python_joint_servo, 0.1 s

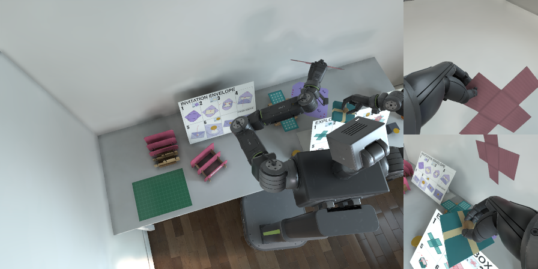R joints -5 93 -8 130 99 -36 14, 388 -242 345, -17 37 -91, 90 44 1, 16, tips 12 24 104, 20 50 105, 4 53 104, -8 36 47, -19 35 43. L joints 55 15 -60 120 -13 -64 52, 535 -96 519, 78 -32 -53, -44 32 -84, 0, tips 12 -35 103, 18 -43 104, 5 -41 105, -9 -36 47, -18 -36 42. Torso joints 876. Base. Camera -128 428 1556, 36 1 -93, -10 -99 -5
right.servo_j([-0.089, 1.624, -0.138, 2.275, 1.726, -0.635, 0.251])
right.gripper.move(0.016)
right.move_thumb(0.012, 0.024, 0.104)
right.move_index(0.020, 0.050, 0.105)
right.move_middle(0.004, 0.053, 0.104)
right.move_ring(-0.008, 0.036, 0.047)
right.move_little(-0.019, 0.035, 0.043)
left.servo_j([0.956, 0.261, -1.049, 2.087, -0.229, -1.112, 0.905])
left.gripper.move(0.000)
left.move_thumb(0.012, -0.035, 0.103)
left.move_index(0.018, -0.043, 0.104)
left.move_middle(0.005, -0.041, 0.105)
left.move_ring(-0.009, -0.036, 0.047)
left.move_little(-0.018, -0.036, 0.042)
torso.move(0.876)
base.move(0.000, 0.000, 0.000)

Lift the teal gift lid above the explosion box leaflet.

right.servo_j([-0.097, 1.592, -0.111, 2.277, 1.697, -0.672, 0.271])
right.gripper.move(0.000)
right.move_thumb(0.013, 0.043, 0.098)
right.move_index(0.018, 0.042, 0.102)
right.move_middle(0.004, 0.042, 0.100)
right.move_little(-0.018, 0.035, 0.043)
left.servo_j([0.954, 0.269, -1.046, 2.090, -0.225, -1.106, 0.907])
left.move_thumb(0.013, -0.060, 0.090)
left.move_index(0.016, -0.028, 0.096)
left.move_middle(0.003, -0.023, 0.091)
left.move_ring(-0.009, -0.036, 0.046)
base.move(0.000, -0.002, -0.006)
